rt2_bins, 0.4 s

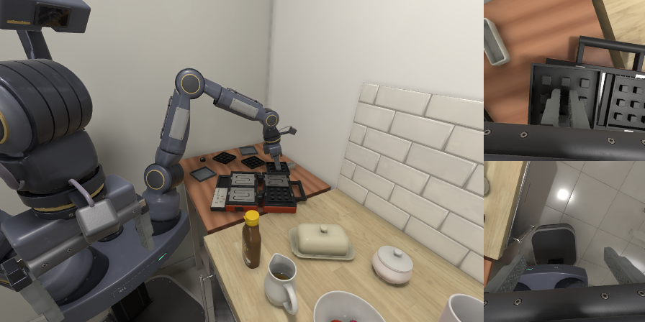R 423 -140 300, 0 0 -100, 0 -100 0, 110. L 340 572 101, 20 15 -97, 58 -82 -1, 11. Base. Camera 677 -189 568, -50 72 -48, 82 57 0

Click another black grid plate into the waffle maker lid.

0 128 128 128 128 128 128 0 135 115 121 129 128 118 254 128 128 128
